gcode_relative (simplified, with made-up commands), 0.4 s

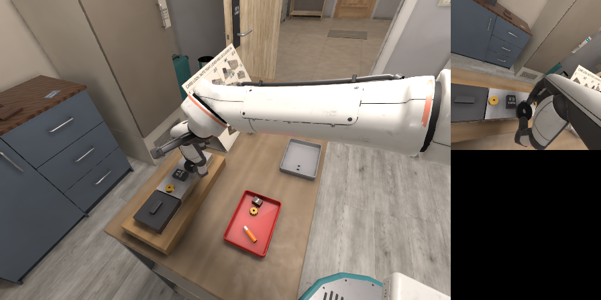R 764 -36 121, -2 0 -100, 91 -42 -2, 22, tips 24 37 155, 24 96 156, 9 64 89, -14 60 80, -31 60 73. Base. Camera 444 241 581, 41 -58 -70, -85 -53 -7

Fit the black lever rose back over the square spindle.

G91 G1 X37.6 Y-28.8 Z3.3 A0.1 B0.1 C8.0 S6.5
